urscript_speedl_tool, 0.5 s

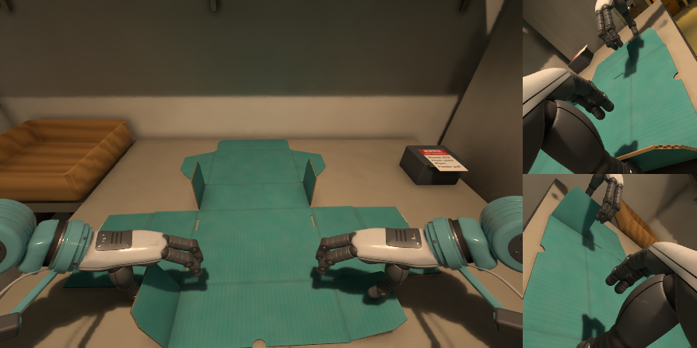R 141 370 226, -26 96 10, -89 -28 35, 73, tips 15 3 124, 21 91 125, 4 91 125. L -146 370 221, 26 96 10, -89 28 -36, 72, tips 15 -3 124, 21 -91 125, 4 -91 125. Base. Head 0 36. Camera 450, 0 58 81, 100 0 0

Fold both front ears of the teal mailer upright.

speedl(in_tool([0.024, 0.116, 0.036, -0.08, -0.19, 0.57]), a=5) # right
rq_move(63) # right
set_thumb([0.000, 0.000, 0.000]) # right
set_index([0.000, 0.000, 0.000]) # right
set_middle([0.000, 0.000, 0.000]) # right
speedl(in_tool([0.019, -0.118, 0.036, 0.09, -0.19, -0.58]), a=5) # left
rq_move(62) # left
set_thumb([-0.001, 0.003, 0.000]) # left
set_index([0.000, 0.000, 0.000]) # left
set_middle([0.000, 0.000, 0.000]) # left
set_base([0.000, 0.000, 0.000])
set_head([0.00, 0.00])
